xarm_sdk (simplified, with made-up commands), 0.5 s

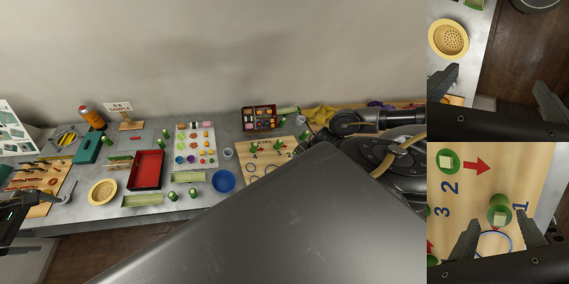R 177 -540 87, 0 0 -100, -100 -1 0, 54. L 380 359 253, 0 0 -100, -94 35 0, 110. Base. Camera 113 -36 711, 50 -28 -82, -49 -87 0
right.set_servo_cartesian([177.5, -539.7, 87.0, -179.9, 0.1, -89.4])
right.set_gripper_position(417)
left.set_servo_cartesian([380.0, 358.6, 253.1, 179.8, -0.1, -110.3])
left.set_gripper_position(850)
base.move(0.0, 0.0, 0.0)

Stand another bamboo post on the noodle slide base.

right.set_servo_cartesian([242.1, -454.6, 133.3, -180.2, 0.4, -86.3])
left.set_servo_cartesian([380.1, 359.2, 252.9, 179.8, -0.2, -110.3])
